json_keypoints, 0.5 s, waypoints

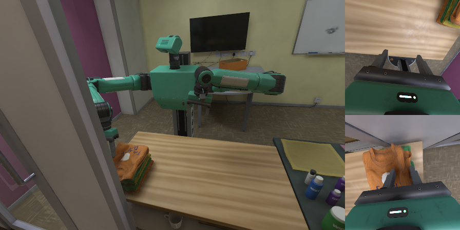R 719 -155 957, 26 11 -96, 5 -99 -10, 41. L 465 220 1053, 0 -15 -99, 1 -99 15, 81. Base. Camera 1183 331 1458, -83 -28 -48, -28 96 -7
{"right": {"points": [686.8, -168.1, 1071.7, 717.2, -125.0, 959.7, 720.0, -185.7, 953.7]}, "left": {"points": [464.8, 237.6, 1171.8, 465.2, 169.8, 1060.6, 464.6, 269.8, 1045.6]}, "base": [0.0, 0.0, 0.000]}

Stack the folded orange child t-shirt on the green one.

{"right": {"points": [695.7, -167.1, 1031.6, 726.4, -123.3, 919.9, 728.8, -184.1, 913.5]}, "left": {"points": [465.2, 237.4, 1171.3, 465.6, 169.6, 1060.2, 465.0, 269.6, 1045.2]}, "base": [0.0, -0.1, 0.000]}
